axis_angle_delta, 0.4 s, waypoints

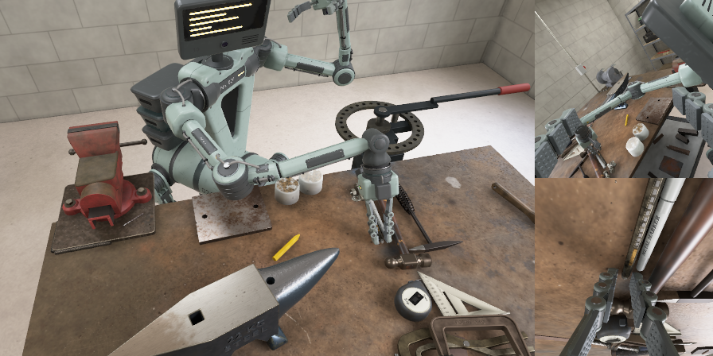R 736 -236 24, 35 -27 -90, 79 61 12, 19. L 325 112 375, 6 -100 -7, -94 -4 -34, 116. Camera 802 -882 782, -38 61 -69, 85 53 0

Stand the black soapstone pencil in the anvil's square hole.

right position: 0.0 0.0 0.0; gripper: 0.8
left position: 0.0 0.0 0.0
